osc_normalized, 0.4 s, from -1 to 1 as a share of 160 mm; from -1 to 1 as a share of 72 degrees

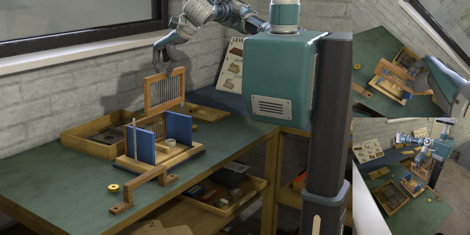R 418 0 1173, 3 1 -100, 100 -2 3, 7, tips 15 36 124, 24 57 125, 6 58 125, -10 42 56, -22 42 51. Base. Camera -316 1100 1486, 50 -80 -33, -85 -53 -1

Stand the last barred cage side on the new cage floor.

[-0.124, -0.140, -0.475, 0.003, 0.000, -0.044, 1.00, 0.000, 0.000, 0.000, 0.000, 0.000, 0.000, 0.000, 0.000, 0.000, 0.000, 0.000, 0.000, 0.000, 0.000, 0.000, 0.000, 0.000, 0.000]
